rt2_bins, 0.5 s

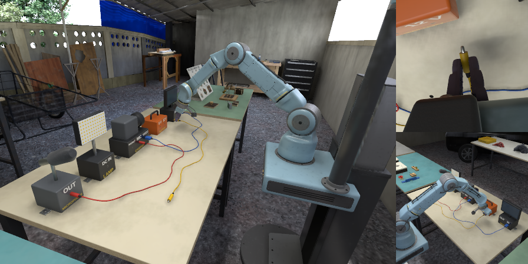R 695 -162 67, 33 -1 -94, -2 -100 0, 10. Base. Camera 241 941 508, 26 -88 -40, -95 -30 5

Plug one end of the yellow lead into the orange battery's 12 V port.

0 132 130 125 129 128 132 255 128 128 128
